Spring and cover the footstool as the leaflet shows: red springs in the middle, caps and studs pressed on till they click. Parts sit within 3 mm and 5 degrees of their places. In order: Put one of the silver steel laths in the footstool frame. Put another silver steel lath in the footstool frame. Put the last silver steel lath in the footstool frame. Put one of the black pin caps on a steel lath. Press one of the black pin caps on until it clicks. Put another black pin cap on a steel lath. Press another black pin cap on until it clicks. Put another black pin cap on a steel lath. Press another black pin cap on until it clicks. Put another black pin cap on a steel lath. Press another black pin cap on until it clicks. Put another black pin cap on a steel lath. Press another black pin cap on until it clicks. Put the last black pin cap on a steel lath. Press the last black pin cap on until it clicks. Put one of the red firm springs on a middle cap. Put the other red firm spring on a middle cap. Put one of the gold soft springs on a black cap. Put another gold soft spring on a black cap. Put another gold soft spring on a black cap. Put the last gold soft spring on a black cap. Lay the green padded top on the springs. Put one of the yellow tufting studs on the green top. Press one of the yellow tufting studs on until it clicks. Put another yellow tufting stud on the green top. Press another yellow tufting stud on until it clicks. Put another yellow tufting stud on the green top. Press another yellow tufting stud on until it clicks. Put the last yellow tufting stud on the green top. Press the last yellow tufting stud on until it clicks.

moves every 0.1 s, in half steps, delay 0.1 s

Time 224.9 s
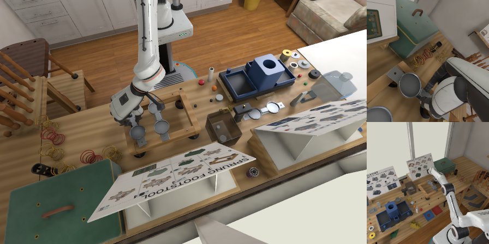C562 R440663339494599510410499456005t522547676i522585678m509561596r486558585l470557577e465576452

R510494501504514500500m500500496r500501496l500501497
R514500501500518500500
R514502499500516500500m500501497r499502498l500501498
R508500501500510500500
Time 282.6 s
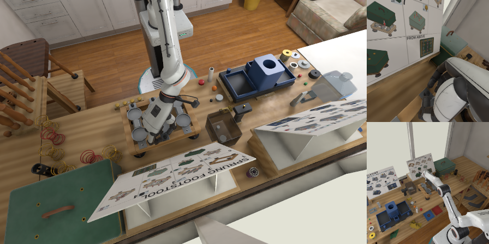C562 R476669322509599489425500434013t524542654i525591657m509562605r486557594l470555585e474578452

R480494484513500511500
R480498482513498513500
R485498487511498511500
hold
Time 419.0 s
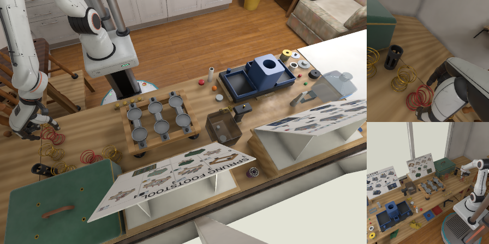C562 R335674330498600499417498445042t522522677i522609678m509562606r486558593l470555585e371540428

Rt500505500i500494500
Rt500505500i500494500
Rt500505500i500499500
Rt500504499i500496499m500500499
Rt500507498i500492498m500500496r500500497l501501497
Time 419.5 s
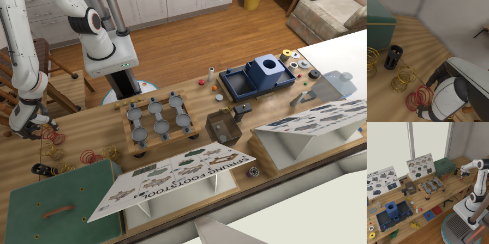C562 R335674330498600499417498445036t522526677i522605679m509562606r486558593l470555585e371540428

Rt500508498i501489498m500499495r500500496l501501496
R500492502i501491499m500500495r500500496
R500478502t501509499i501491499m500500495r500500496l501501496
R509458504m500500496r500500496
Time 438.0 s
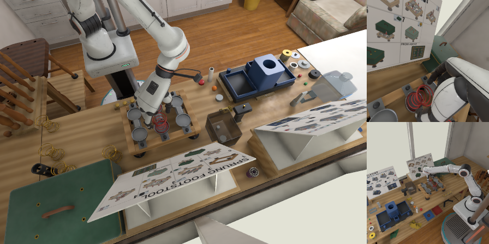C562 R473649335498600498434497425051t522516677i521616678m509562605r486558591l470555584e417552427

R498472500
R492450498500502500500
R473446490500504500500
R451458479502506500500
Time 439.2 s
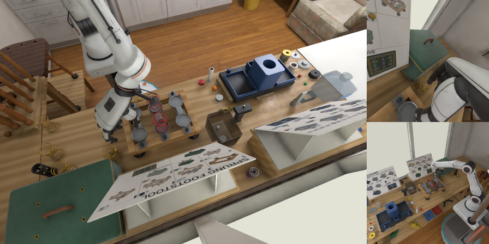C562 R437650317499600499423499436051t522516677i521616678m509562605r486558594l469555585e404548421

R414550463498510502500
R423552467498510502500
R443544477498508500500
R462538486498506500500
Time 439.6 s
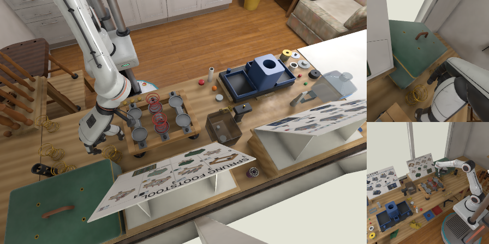C562 R419662309499600500418499443051t522516677i521616678m509562605r486558594l469555585e401551414

R483520494
hold
R500498502500500502500
hold
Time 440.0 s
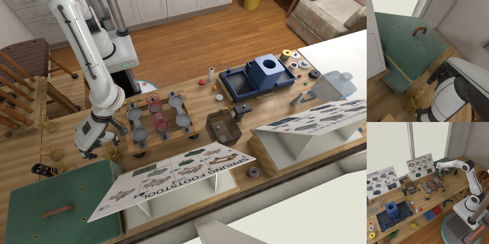C562 R414667307499600499417499445051t522516677i521616678m509562605r486558594l469555585e400553411

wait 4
R500498502
hold
hold
hold
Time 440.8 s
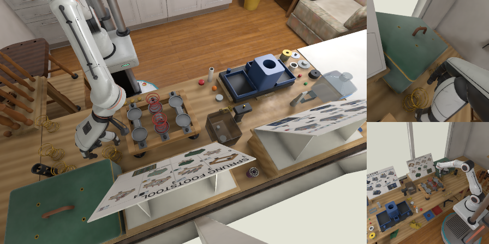C562 R414667307498600499417498445051t522516677i521616678m509562605r486558594l469555585e400553411

R500510500
R502522498498500502500
R502526500
R500524502
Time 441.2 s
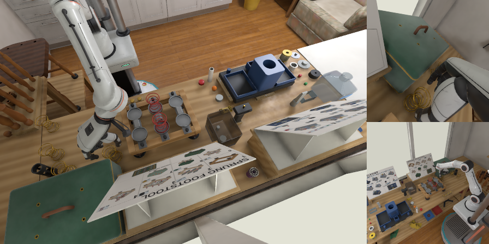C562 R414670307498600499417498445051t522516677i521616678m509562605r486558594l469555585e401554410

R498518502
R498512502
hold
hold
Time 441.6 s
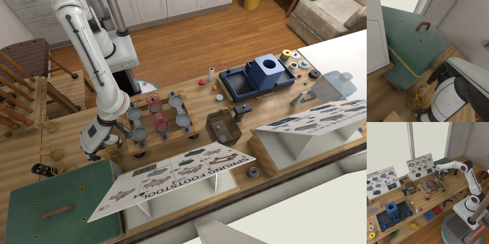C562 R414674307498600499417497445051t522516677i521616678m509562605r486558594l469555585e402556408

hold
Rt499505500i500495500
hold
Ri500495500
Rt500504500i500495500
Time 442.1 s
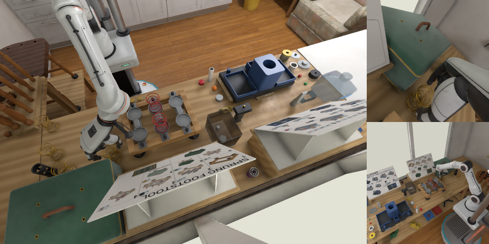C562 R414674307498600498417497445046t521520677i521612678m509562605r486558594l469555585e402556408

Rt500504500i500494500
Rt500504500i500494500
Rt500505500i500494500
Rt500505500i500494500
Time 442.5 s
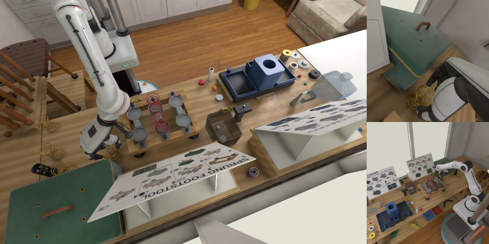C562 R414674307498600498417497445038t521524677i521606678m509562605r486558594l469555585e402556408

Rt500502499i500497499
Rt501505499i501494499m500500498r500500498l501500498
Rt501509498i501491498m500499495r500500496l501501496
Rt501510499r500500496
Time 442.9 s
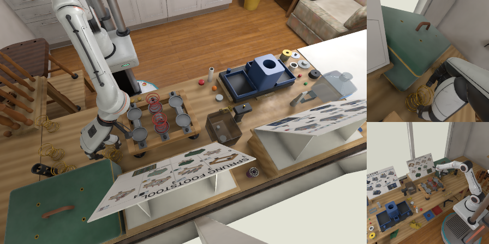C562 R414674306498600498417497445036t521525677i522604678m509562605r486558593l470555585e402556408

R498490502i500491499m500500495r500500496l501501496
R498476502m500500495r500500496l501501496
R500456502i501491499m500500496r500501496
R503436503m500500496r500501496l500501497
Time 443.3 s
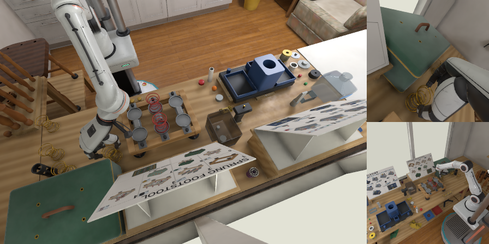C562 R414673307498600498417497445035t521526677i521603678m509561599r486558588l470557580e401555409

R509420506t500509499m500500496r500501496l500501497
R518408512m500500496r499501496l500501497
R532410521m500501496r499501496l500501497
R552422532
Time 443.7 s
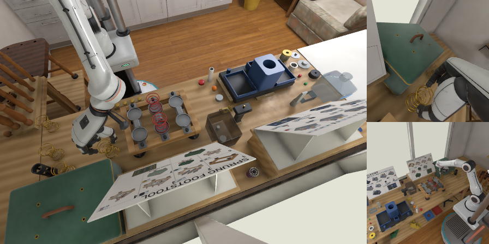C562 R416655308498600498417497445035t521526677i521603678m509561593r486559582l470558575e399550415

R569444540m500502498r500502498l500501498
R582470548
R584490549
R582500548
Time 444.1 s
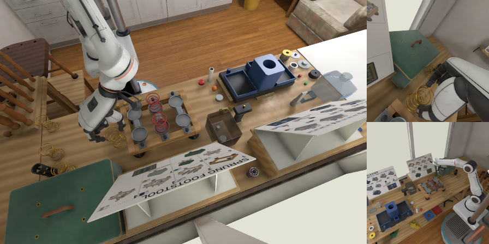C562 R430643316498600498417497445036t521526677i521603678m509563589r486560579l469560572e402548421

R567508541
R549512531
R529512519
R510506508
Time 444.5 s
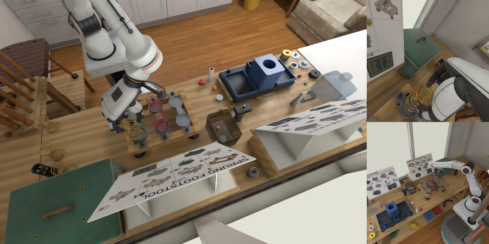C562 R445644324497600498417496445036t521526677i521603678m509563589r486561579l469560572e408549423

hold
hold
R498498502
hold
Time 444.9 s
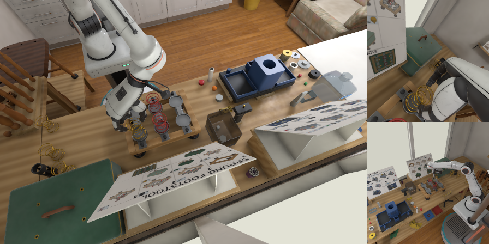C562 R447645326498600498417497445036t521526677i521603678m509563589r486561579l469560572e409549423

R498500500
R498504498
R498508498
R498510500
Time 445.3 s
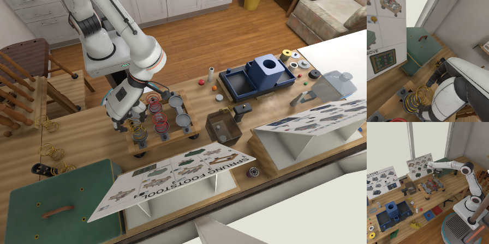C562 R448646325498600499417497445036t521526677i521603678m509563589r486561579l469560572e409550423

R498508502
R498508502
R498508502
R498508502
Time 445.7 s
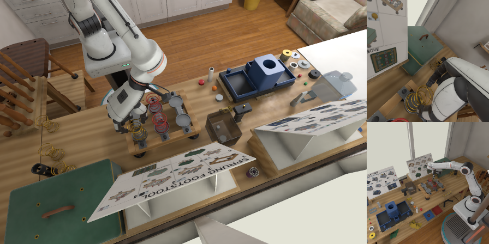C562 R448648325498600499417497445036t521526677i521603678m509563589r486561579l469560572e410550422

R498506502
hold
hold
hold
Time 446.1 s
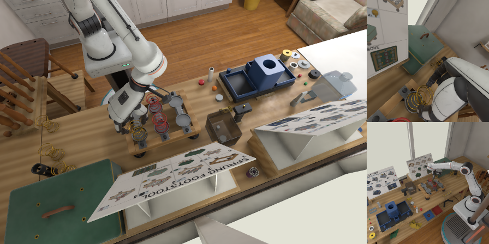C562 R448650325498600499417497445036t521526677i521603678m509563589r486561579l469560572e410551422

Rt501507499i501493499
Rt500502500i500498500
Rt500499500i500501500
Rt500499500i500501500
Rt500498500i500502500
Rt500498500i500502500
Rt500495500i500507500m500499502r500499502l500499502
Rt501491500i500510500m500499508r500496505
Rt501494500m500499508r500498508l501497507
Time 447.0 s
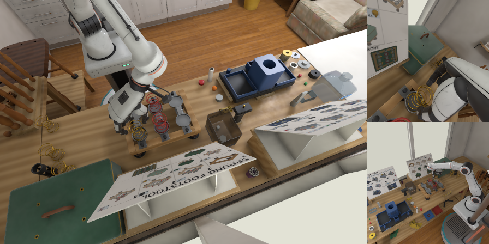C562 R448650325498600499417497445044t520521677i521610678m509563591r486560581l469559573e410551422

Rm500500509r500499506l502496506
Rm500500508r500500503l501498507
Rm500500506r500500503l501500505
Rr500500503l500501504
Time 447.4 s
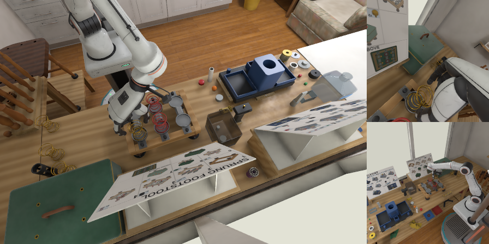C562 R448650325498600499417497445051t521516677i521616678m509562603r486557588l470555581e410551422

Rm500500502r500500503l500500502
Rr500500503
Rr500500503
R498494502
R498472502
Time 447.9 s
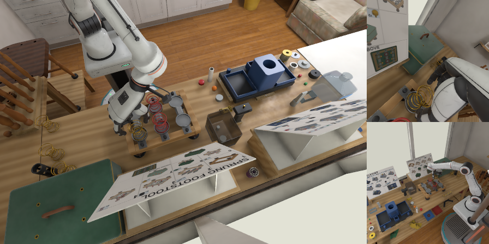C562 R448650325498600499417497445051t521516677i521616678m509562606r486557593l469556584e410551422

R494450501
R476442499
R452452494
R424470490
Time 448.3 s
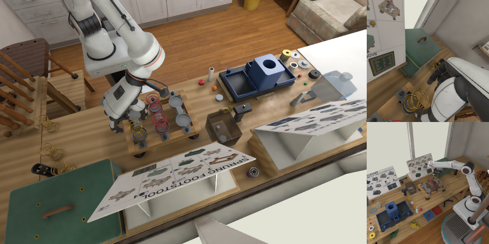C562 R446641325498600498417497445051t521516677i521616678m509562606r486557594l469556584e407548424

R404492489
R396508488
R396516488500500500500
R398520488
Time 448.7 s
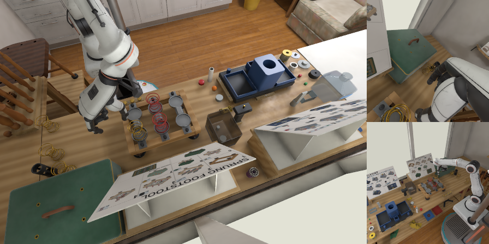C562 R427639322498600499417498445051t521516677i521616678m509562606r486557594l469556584e398544427

R396524488
R398526490
R398526490
R398526488
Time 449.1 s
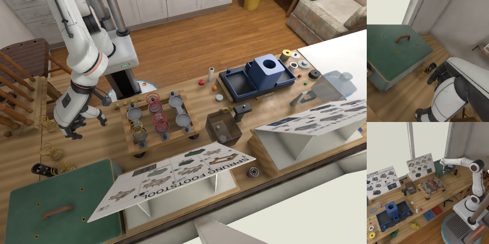C562 R404644319499600499417499444051t521516677i521616678m509562606r486557594l469556584e390541429

R398526488
R398526488
R398526488
R398528488
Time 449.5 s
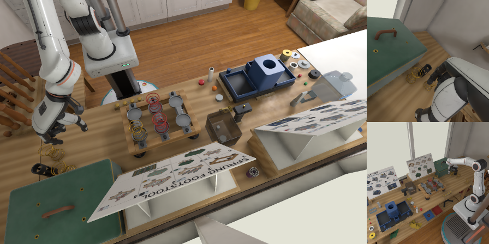C562 R385650316499600499417499444051t521516677i521616678m509562606r486557594l469556584e384540428

R400528489498500500500
R402528489
R400530489
R408532488
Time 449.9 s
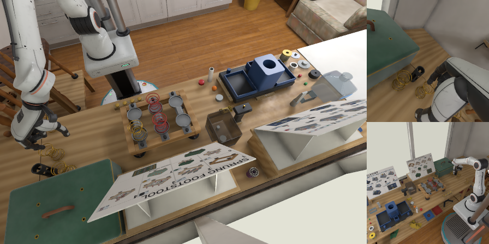C562 R360657313500600500417500444051t521516677i521616678m509562606r486557594l469556584e378541425

R421534489
R438534493
R460530495
R480518498
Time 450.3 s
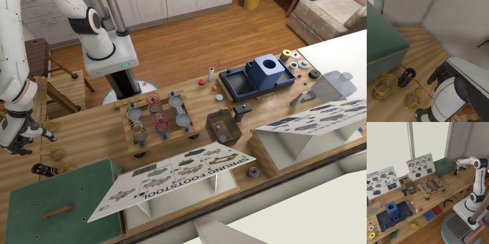C562 R342664311500600500417500444051t521516677i521616678m509562606r486557594l469556584e373544420

hold
R502500502
hold
hold
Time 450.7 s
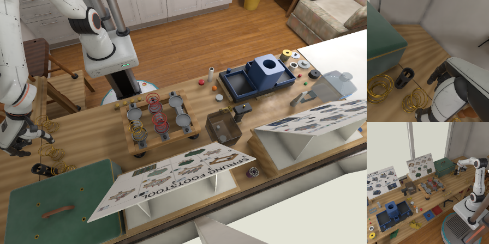C562 R340667310499600499417498444051t521516677i521616678m509562606r486557594l469556584e372545418

R504510499500500502500
R508522500
R506526501
R502522502
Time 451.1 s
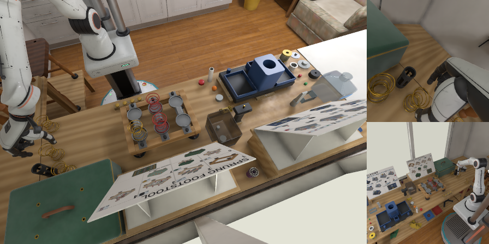C562 R341670310498600499417498444051t521516677i521616678m509562606r486557594l469556584e373546416

R500516502
R500512502
hold
R500500502
